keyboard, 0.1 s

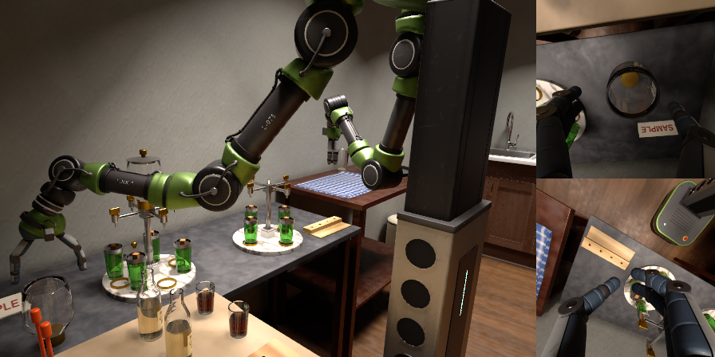R 270 272 1484, 0 100 0, -17 0 -99, 15, tips 0 -16 145, 12 16 147, -12 15 147. L -503 420 781, 1 100 0, -83 1 -56, 118, tips 0 68 145, 12 -67 146, -12 -67 147. Base. Camera 608, 0 23 97, 100 -2 0

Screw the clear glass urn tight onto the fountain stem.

R> x1 L> a1
